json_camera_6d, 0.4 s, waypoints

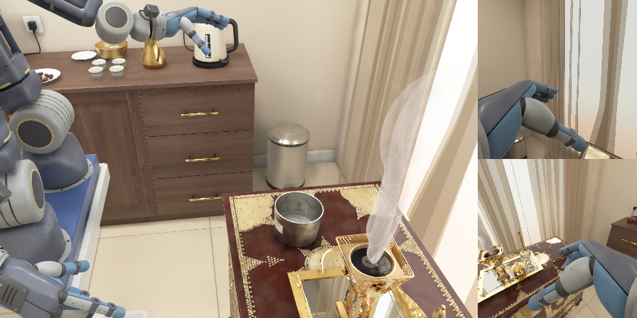R -179 166 520, 60 22 77, 66 40 -63, 61, tips 13 -11 103, 13 89 104, 5 37 67, -9 34 58. L -53 -277 910, 85 50 15, -38 80 -47, 81, tips 13 10 103, 18 -89 104, 3 -89 105, -11 -90 102. Camera 833, 0 -82 -57
{"right": {"position": [-0.179, 0.166, 0.520], "rotation": [0.444, -0.890, -0.098, 0.663, 0.401, -0.633], "gripper": 0.061, "thumb": [0.013, -0.011, 0.103], "index": [0.013, 0.089, 0.104], "middle": [0.005, 0.037, 0.067], "ring": [-0.009, 0.034, 0.058]}, "left": {"position": [-0.053, -0.277, 0.910], "rotation": [0.354, -0.339, -0.872, -0.383, 0.798, -0.465], "gripper": 0.081, "thumb": [0.013, 0.010, 0.103], "index": [0.018, -0.089, 0.104], "middle": [0.003, -0.089, 0.105], "ring": [-0.011, -0.090, 0.102]}}

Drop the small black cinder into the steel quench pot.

{"right": {"position": [-0.171, 0.166, 0.520], "rotation": [0.445, -0.892, -0.082, 0.663, 0.390, -0.639], "gripper": 0.043, "thumb": [0.013, 0.002, 0.104], "index": [0.013, 0.075, 0.105], "middle": [0.005, 0.037, 0.062], "ring": [-0.009, 0.034, 0.055]}, "left": {"position": [-0.053, -0.277, 0.910], "rotation": [0.353, -0.339, -0.872, -0.382, 0.798, -0.465], "gripper": 0.081, "thumb": [0.013, 0.010, 0.103], "index": [0.018, -0.089, 0.104], "middle": [0.003, -0.089, 0.105], "ring": [-0.011, -0.090, 0.102]}}
